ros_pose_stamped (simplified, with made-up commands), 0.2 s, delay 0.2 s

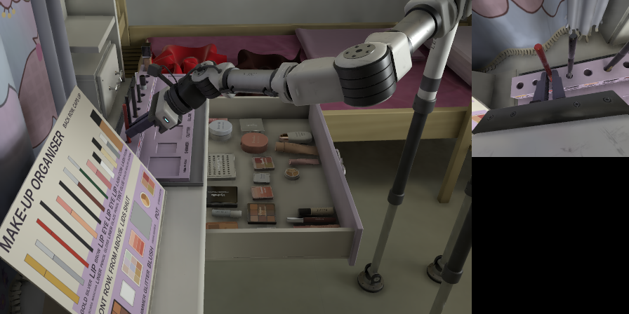R 923 -69 206, 81 -14 -58, -16 -99 0, 8. Base. Camera 884 899 804, -17 -80 -58, -98 20 2
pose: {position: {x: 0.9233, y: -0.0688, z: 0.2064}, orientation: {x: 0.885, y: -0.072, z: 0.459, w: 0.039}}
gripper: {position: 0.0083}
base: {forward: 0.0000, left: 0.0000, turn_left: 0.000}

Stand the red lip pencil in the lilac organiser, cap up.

pose: {position: {x: 0.9225, y: -0.0692, z: 0.1975}, orientation: {x: 0.885, y: -0.073, z: 0.458, w: 0.039}}
gripper: {position: 0.0213}
